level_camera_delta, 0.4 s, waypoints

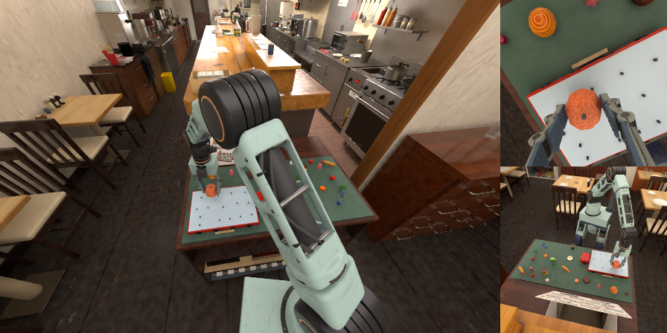R -175 602 454, 1 100 -1, 100 -1 -5, 56. Base. Camera 707, 0 71 70, 100 0 0

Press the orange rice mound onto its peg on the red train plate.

R446511498501502500491 B500500500
